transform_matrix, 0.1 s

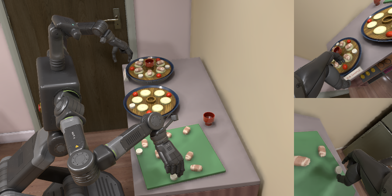R 389 -538 53, 0 0 -100, 37 -93 0, 24, tips 15 20 124, 15 74 125, 6 44 74, -10 40 66, -21 39 60. L 401 294 119, 0 0 -100, -97 26 0, 62, tips 15 -8 124, 24 -85 126, 6 -86 126, -10 -40 66, -22 -39 60. Base. Camera 54 -1394 1063, 22 78 -58, 95 -31 -5
right matrix: 0.928 0.373 -0.002 0.389 0.373 -0.928 0.002 -0.538 -0.001 -0.003 -1.000 0.053; gripper: 0.024; thumb: 0.015 0.020 0.124; index: 0.015 0.074 0.125; middle: 0.006 0.044 0.074; ring: -0.010 0.040 0.066; little: -0.021 0.039 0.060
left matrix: -0.258 -0.966 -0.004 0.401 -0.966 0.258 -0.001 0.294 0.002 0.004 -1.000 0.119; gripper: 0.062; thumb: 0.015 -0.008 0.124; index: 0.024 -0.085 0.126; middle: 0.006 -0.086 0.126; ring: -0.010 -0.040 0.066; little: -0.022 -0.039 0.060
base: 0.000 0.000 0.000

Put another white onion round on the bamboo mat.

right matrix: 0.928 0.373 -0.002 0.388 0.373 -0.928 0.002 -0.538 -0.001 -0.003 -1.000 0.041; middle: 0.006 0.044 0.075; ring: -0.010 0.040 0.067
left matrix: -0.257 -0.966 -0.004 0.400 -0.966 0.257 -0.002 0.295 0.003 0.004 -1.000 0.119; thumb: 0.015 -0.007 0.124; little: -0.021 -0.039 0.060
